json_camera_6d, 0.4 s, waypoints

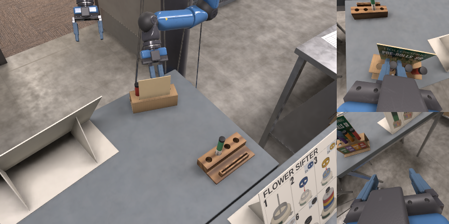R -328 -309 1281, 9 99 11, -99 11 -12, 88. L -39 -115 1173, 16 98 13, -97 18 -18, 20. Base. Camera 1853, 2 -63 -78
{"right": {"position": [-0.328, -0.309, 1.281], "rotation": [0.132, 0.097, -0.987, -0.987, 0.108, -0.121], "gripper": 0.088}, "left": {"position": [-0.039, -0.115, 1.173], "rotation": [0.196, 0.097, -0.976, -0.967, 0.184, -0.176], "gripper": 0.020}, "base": [0.000, 0.000, 0.000]}

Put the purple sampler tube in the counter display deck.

{"right": {"position": [-0.328, -0.309, 1.281], "rotation": [0.132, 0.097, -0.987, -0.987, 0.108, -0.121], "gripper": 0.088}, "left": {"position": [-0.039, -0.115, 1.174], "rotation": [0.196, 0.097, -0.976, -0.967, 0.183, -0.177], "gripper": 0.035}, "base": [0.000, 0.000, 0.000]}
